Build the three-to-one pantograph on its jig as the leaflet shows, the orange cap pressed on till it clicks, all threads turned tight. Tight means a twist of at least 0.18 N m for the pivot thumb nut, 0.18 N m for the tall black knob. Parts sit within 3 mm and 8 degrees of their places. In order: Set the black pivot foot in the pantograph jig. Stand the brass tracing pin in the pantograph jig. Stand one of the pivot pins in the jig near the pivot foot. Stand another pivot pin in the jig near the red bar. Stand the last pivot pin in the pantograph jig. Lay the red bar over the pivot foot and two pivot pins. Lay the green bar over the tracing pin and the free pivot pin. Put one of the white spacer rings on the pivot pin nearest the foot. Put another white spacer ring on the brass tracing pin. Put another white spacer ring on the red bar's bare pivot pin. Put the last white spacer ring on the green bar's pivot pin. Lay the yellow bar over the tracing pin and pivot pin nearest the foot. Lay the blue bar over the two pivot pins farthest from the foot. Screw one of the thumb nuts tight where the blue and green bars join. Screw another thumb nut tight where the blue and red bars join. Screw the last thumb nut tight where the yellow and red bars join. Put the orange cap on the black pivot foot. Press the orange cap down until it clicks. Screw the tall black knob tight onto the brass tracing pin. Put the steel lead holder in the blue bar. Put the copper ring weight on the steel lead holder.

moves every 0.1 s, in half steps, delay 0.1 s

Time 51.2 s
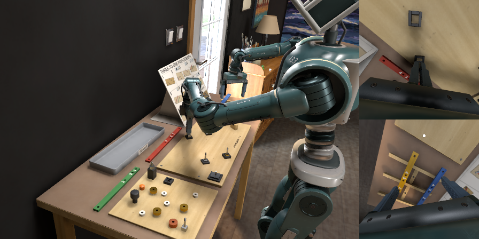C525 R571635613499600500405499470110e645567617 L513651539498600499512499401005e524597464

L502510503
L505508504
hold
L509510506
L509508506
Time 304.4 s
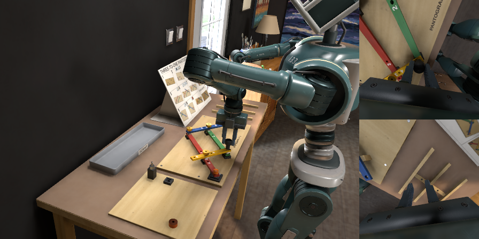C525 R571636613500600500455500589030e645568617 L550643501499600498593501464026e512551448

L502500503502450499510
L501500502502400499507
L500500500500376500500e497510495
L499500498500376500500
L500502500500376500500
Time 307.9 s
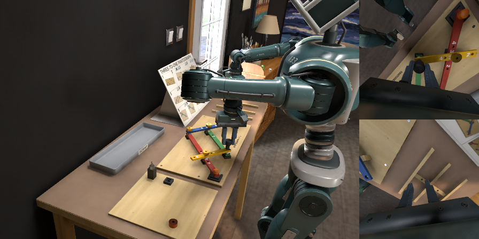C525 R571636613500600500455500589030e645568617 L550643501499600498401499515026e511562443

L503500501499624498500
L501500502499624498500e500484504
L503500501501624497500
L503500501502624499500e502482503
L502500499502624499500
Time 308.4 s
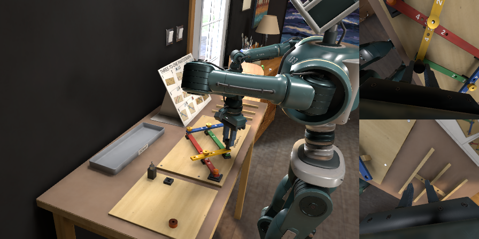C525 R571636613500600500455500589030e645569617 L550643501499600498471501596026e511558445

L500500500500624500500
L501502502500624500500e501486506
L501502502500624500500
L501502502500624500500e501484506
L501502502500624500500
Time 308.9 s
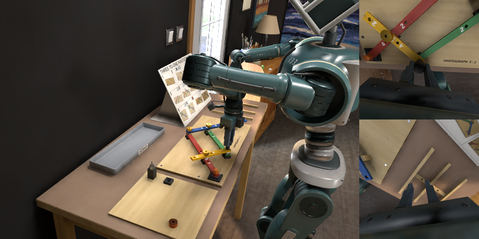C525 R571636613500600500455500589030e645569617 L550643501498600498573502568026e512554447

L501502502501624497500
L501502502501624497500e501488502
L501502502502616499500
L501502502502574499500
L501502502502528499500
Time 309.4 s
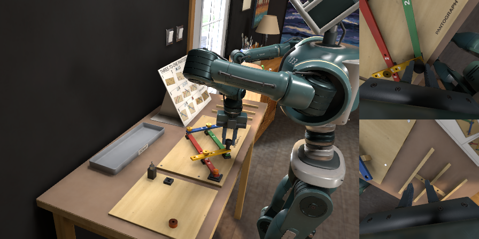C525 R571636613500600500455500589030e645569617 L550643501499600498595501469026e513551448

hold
hold
L500500500500500500500
hold
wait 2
L501500502502450499510
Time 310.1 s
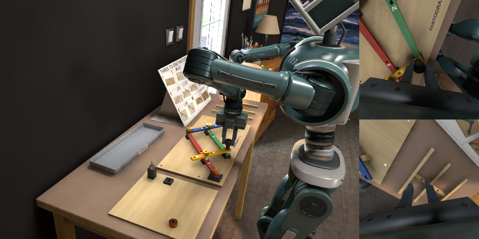C525 R571636613500600500455500589030e645569617 L550643501499600498593501464026e513551448

L501500502500400500507
L501502502500378500500
L498502501500376500500e498508497
L499500498500376500500
L499500498500374500500
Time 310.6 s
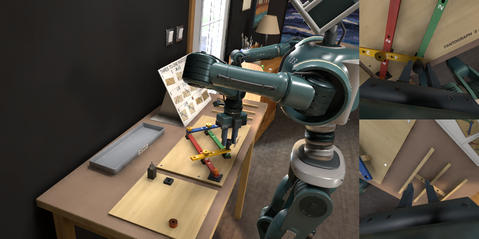C525 R571636613500600500455500589030e645568617 L550643501499600499580501560033e512554447

L500500500500376500500
L500500500500376500500
L500500500498376501500e498512497
L500500500498376501500
L500500500500376500500
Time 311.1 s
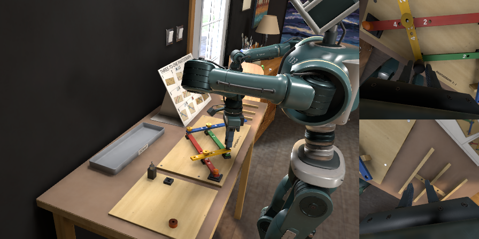C525 R571636613500600500455500589030e645569617 L550643501499600498480501598033e511558445

L500500500500376500500e497512492
L500500500500376500500
L500500500498376501500
L500500500498376501500
L500500500500378500500e500512496
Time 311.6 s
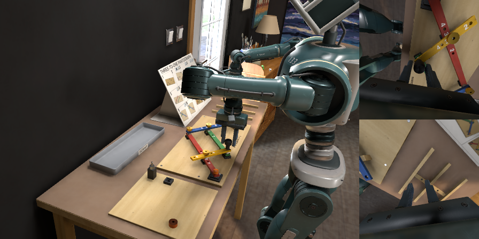C525 R571636613500600500455500589030e645569617 L550643501499600498403499524033e511563443

L499502498501376502500
L499502498501376502500
L500500500500376500500
L500500500500378500500e499520491
L500500500500376500500
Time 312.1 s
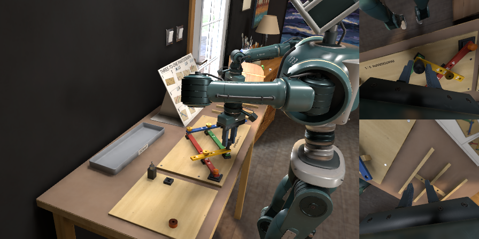C525 R571636613500600500455500589030e645568617 L550643501499600498436498423033e511568441

L500500500500376500500e500516493
L500500500500376500500
L500500500500392500487
L500500500500476500500
L500500500500566500500e499484506
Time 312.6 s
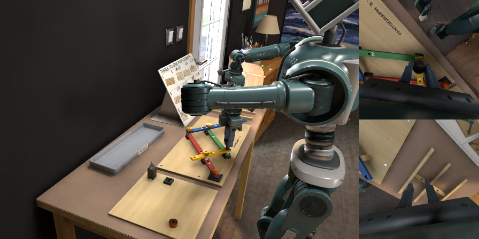C525 R571636613500600500455500589030e645568617 L550643501500600498515498401027e511572440

L500500500500614500500
L501500502500624500500
L501500502500626500500e498476508
L501500502502624499490
L501500502501624497500
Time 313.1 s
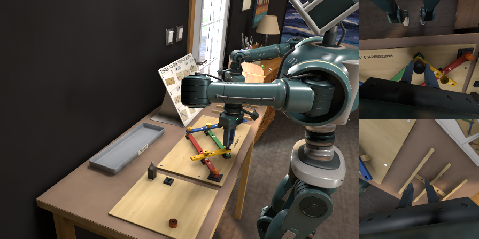C525 R571636613500600500455500589030e645569617 L550643501499600498420498440026e511566442

L501500502499624498500e500482507
L503500501500624500500
L503500501502624499500e501482506
L503500501501624497500
L503500501499618498500
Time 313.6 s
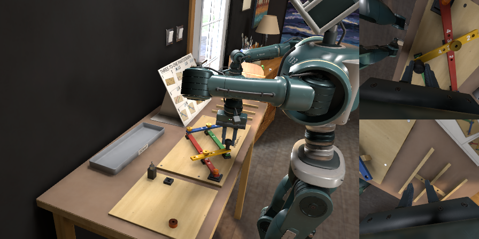C525 R571636613500600500455500589030e645568617 L550643501498600498412499547026e511562444

L503500501499590498500e501488506
L503500501499560498500
L503500501501544497500
L502500499501542497500
L502500499502542499500
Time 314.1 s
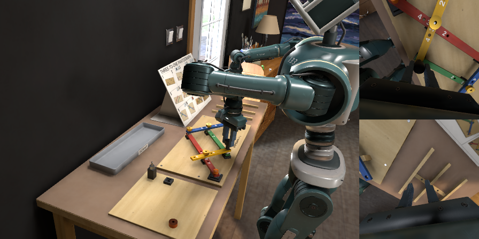C525 R571636613500600500455500589030e645569617 L550643501499600498453501588026e511560445

L503500501500546500500e501490506
L503500501499574498500
L503500501499604498500
L502500499499620498500e503484508
L502500499500624500500
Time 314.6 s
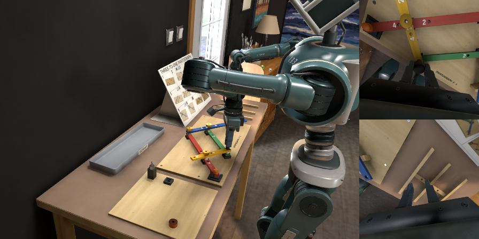C525 R571636613500600500455500589030e645568617 L550643501498600498526502597026e511556446

L501500502499624498500
L501500502499624498500
L501500502502624499500e504484507
L501500502502624499500
L501500502502624499500
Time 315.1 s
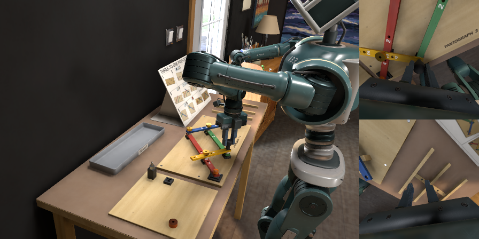C525 R571636613500600500455500589030e645568617 L550643501499600498598502518026e512553448

L501500502502616499500
L501500502502574499500
hold
hold
L501500502502500499500
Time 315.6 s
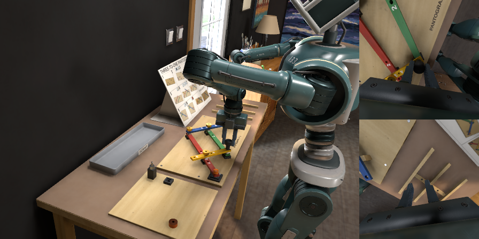C525 R571636613500600500455500589030e645568617 L550643501499600498593500464026e512552448

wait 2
L501500502500450500510
L501500502500400500507e499506498
L500500500500376500500
L498500501501376502500
L498500501501376502500
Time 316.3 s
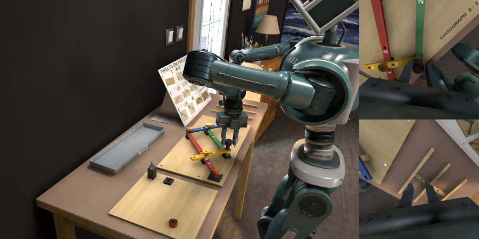C525 R571636613500600500455500589030e645568617 L550643501499600498595502531033e512554447

L499500498500376500500e499510494
L499500498500376500500
L500500500500376500500
L500500500500376500500
L500502500500376500500
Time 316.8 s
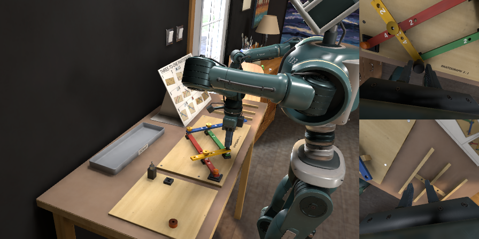C525 R571636613500600500455500589030e645569617 L550643501499600498513502599033e511558445

L500500500501376502500e499512494
L500500500498376501500
L500500500500376500500
L500500500500376500500
L499500498500378500500e500514496
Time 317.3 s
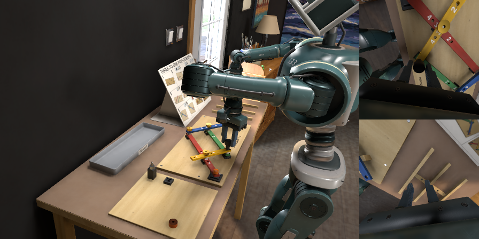C525 R571636613500600500455500589030e645569617 L550644501499600498416500555033e511562443

L500500500500376500500
L500500500500376500500
L500502500500376500500e500516496
L499500498500376500500
L500500500500376500500
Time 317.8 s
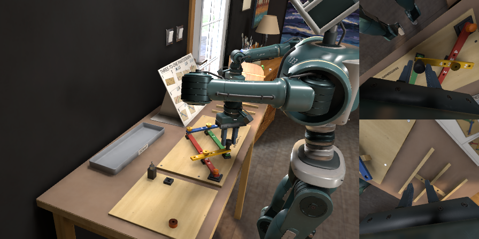C525 R571636613500600500455500589030e645569617 L550644501499600498414498448033e511566442

L500500500500378500500
L500500500498376501500
L500500500500376500500e502516496
L500500500501394502487
L499500498500476500500
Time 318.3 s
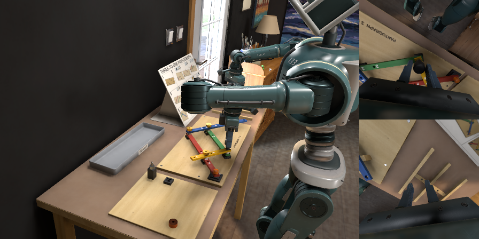C525 R571636613500600500455500589030e645568617 L550643501499600498509498400033e511571440

L500502500500566500500
L500500500500614500500e500482507
L501500502500624500500
L501500502500626500500e499476510
L501500502499626498490
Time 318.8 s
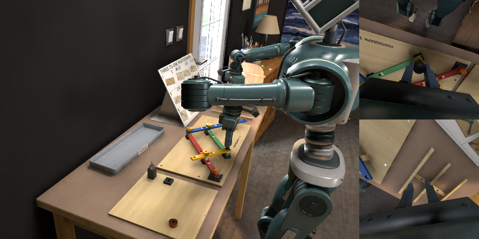C525 R571636613500600500455500589030e645568617 L550643501499600498444498417026e511568442

L501500502499624498500
L501500502502624499500e499480506
L502500499502624499500
L501500502502624499500
L501500502499624498500e502478511
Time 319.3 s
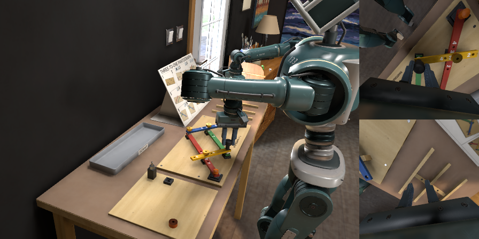C525 R571636613500600500455500589030e645568617 L550644501498600499401499515026e511563443

L501500502499622498500
L503502501500624500500
L503502501502624499500
L503502501502624499500e503480508
L501502502499624498500
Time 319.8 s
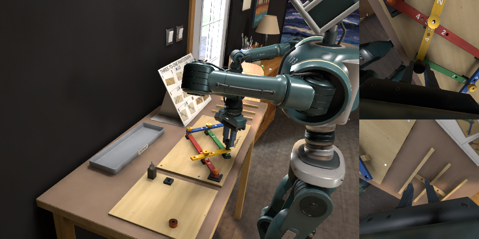C525 R571636613500600500455500589030e645568617 L550644501498600499470501595026e511558445

L501502502500624500500
L501502502500624500500
L501502502502624499500
L501502502501624497500
L501502502501624497500e503484505
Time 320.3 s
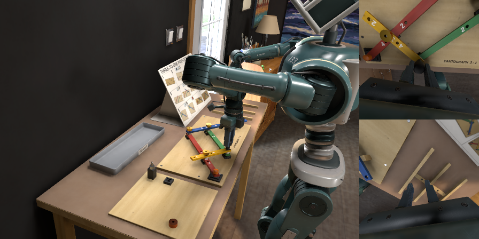C525 R571636613500600500455500589030e645568617 L550644501499600498573502568026e512555447

L501502502502624499500
L501502502502624499500
L501502502502616499500
L501502502502574499500
L501502502502530499500
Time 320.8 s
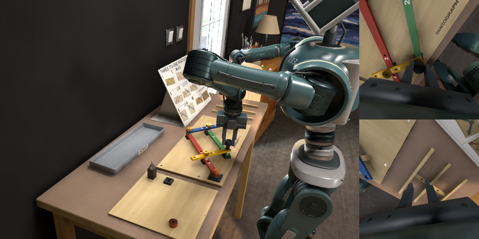C525 R571636613500600500455500589030e645569617 L550644501499600498595501469026e512552448

hold
hold
L500500500500500500500
hold
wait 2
L501500502500448500510
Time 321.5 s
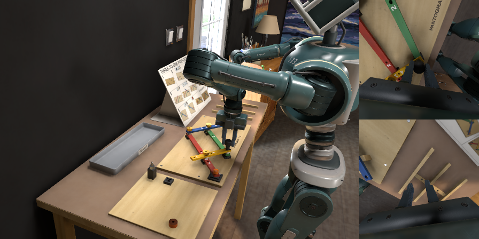C525 R571636613500600500455500589030e645569617 L550644501499600498593500463026e512552448

L501500502500398500507
L500502500500378500500
L500500500501378502500e498508497
L500500500501376502500
L500500500500376500500
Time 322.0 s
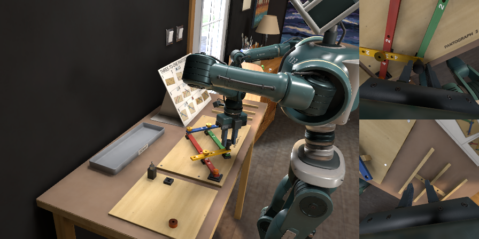C525 R571636613500600500455500589030e645568617 L550644501498600499580502560033e512555447

L499502498500376500500
L498500501500376500500e499512494
L500500500498376501500
L500498500498376501500
L500500500501376502500
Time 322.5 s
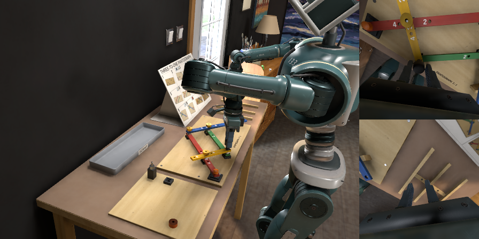C525 R571636613500600500455500589030e645569617 L550644501499600498480502598033e511559445

L499502498501376502500
L500500500500376500500e497516492
L500500500500376500500
L500500500500376500500
L499502498500376500500e501514497
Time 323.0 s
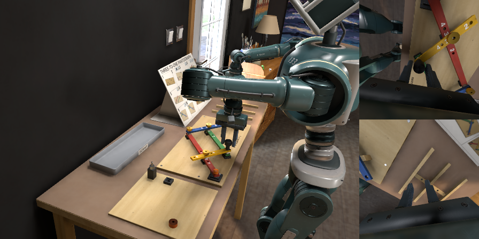C525 R571636613500600500455500589030e645569617 L550644501499600498403499524033e511564443

L500500500500376500500
L500500500498376501500
L500500500498376501500
L500500500501376502500
L500500500501376502500e500520488
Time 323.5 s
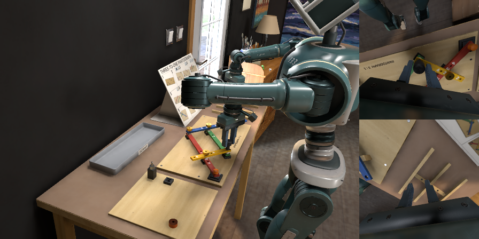C525 R571636613500600500455500589030e645569617 L550644501499600498436498423033e511569441

L499500498500376500500
L500500500500376500500e501520490
L500502500501394502487
L500500500500478500500
L500500500500566500500e498484504
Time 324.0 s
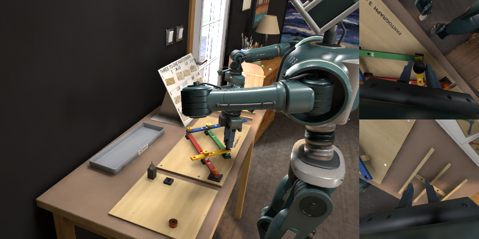C525 R571636613500600500455500589030e645568617 L550644501499600498520499402028e511574439

L500500500500614500500
L501500502500624500500
L501500502499624498500e498478508
L503500501499624498490
L502500499499624498500e500474512
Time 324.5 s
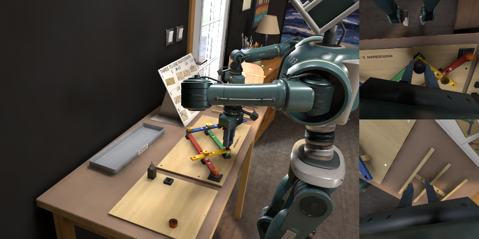C525 R571636613500600500455500589030e645568617 L550644501499600498420498440026e511568442

L502500499499624498500
L502500499499624498500
L502500499499624498500
L502500499499624498500e501478509
L502500499499624498500
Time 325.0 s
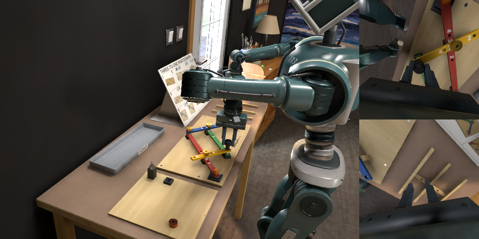C525 R571636613500600500455500589030e645568617 L550644501498600498411499547026e511563444

L502500499499624498500
L502500499499624498500
L502500499499624498500
L501500502497618499500e502480511
L501500502498590501500
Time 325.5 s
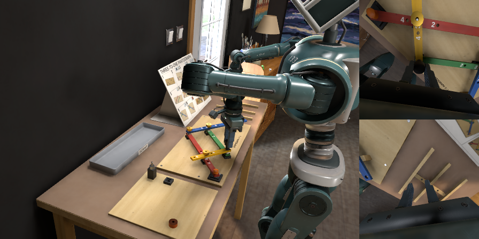C525 R571636613500600500455500589030e645568617 L550644501499600499502501600026e511559445

L501500502498560501500
R500500500 L500500500500498500500
hold
hold
hold
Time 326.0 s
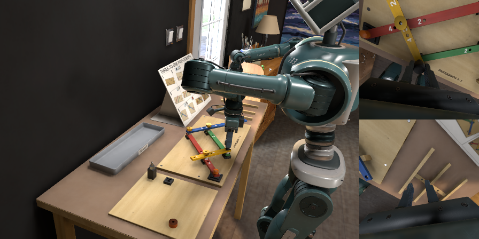C525 R571636613500600500455500589030e645569617 L550644501498600499516501599026e511558445

hold
L501500502500524500500
L501500502500546500500
L501500502500536500500
L501500502498514501500
hold
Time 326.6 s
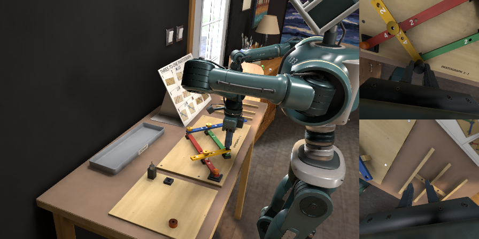C525 R571636613500600500455500589030e645569617 L550644501498600499536501593026e511558445

hold
L501500502500534500500
L501500502498562501500e501488506
L501500502498548501500
L501500502498520501500
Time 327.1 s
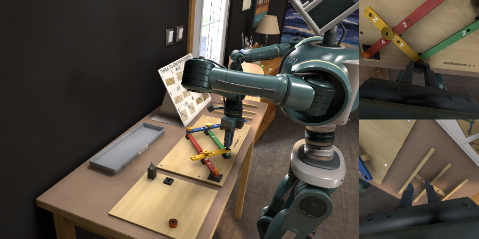C525 R571636613500600500455500589030e645569617 L550644501498600499560502580026e512556446

hold
hold
L501500502498530501500
L501500502498554501500
L501500502498544501500
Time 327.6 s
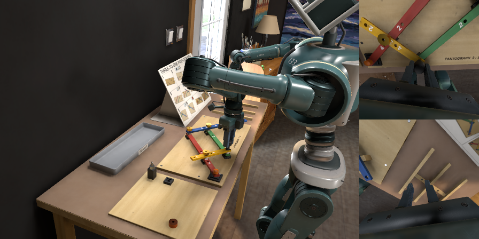C525 R571636613500600500455500589030e645569617 L550644501499600499572502569026e512556446

hold
hold
hold
L501500502499520503500e502490511
L501500502499536503500
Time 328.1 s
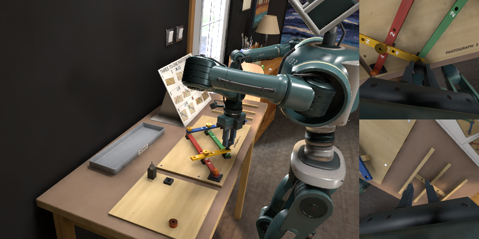C525 R571636613500600500455500589030e645569617 L550644501499600499581502558026e512555446

L501500502498530501500
hold
hold
L501500502501502502500
hold
